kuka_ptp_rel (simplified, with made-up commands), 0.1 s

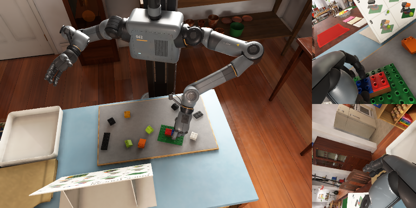R joints -18 60 47 141 -133 57 -31, 487 -327 360, 88 44 16, 47 -78 -42, 96, tips 17 -13 122, 29 106 123, 6 107 125, -18 107 121. L joints 47 89 -74 136 28 -47 98, 508 190 38, 6 -25 -97, -99 -12 -3, 14, tips 17 -25 107, 26 -67 109, 6 -45 64, -14 -42 57. Torso joints 561. Base. Camera 1065 242 1029, -58 -15 -80, -21 98 -3

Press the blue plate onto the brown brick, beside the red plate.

L: PTP_REL {A1 0.30, A2 0.29, A3 0.17, A4 0.33, A5 0.56, A6 -0.16, A7 -0.19}
L: GRIP(0.0)
L: SET_thumb({thumb_x -0.5, thumb_y 3.5, thumb_z 1.3})
L: SET_index({index_x 0.0, index_y -3.7, index_z 2.1})
